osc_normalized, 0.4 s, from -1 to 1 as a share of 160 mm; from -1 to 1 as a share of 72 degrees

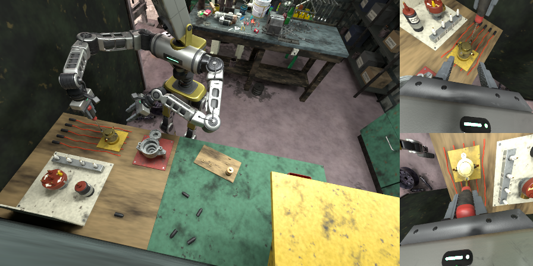R 545 -201 240, 0 0 -100, 93 37 0, 29. L 443 -60 216, 53 -58 -61, -74 -67 0, 56. Base. Camera 835 490 996, -52 -19 -83, -47 88 9

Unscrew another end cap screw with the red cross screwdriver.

[-0.001, 0.006, 0.000, 0.000, 0.002, -0.645, 0.65, 0.000, 0.000, 0.000, 0.000, 0.000, 0.000, -0.01, 0.000, 0.000, 0.000]
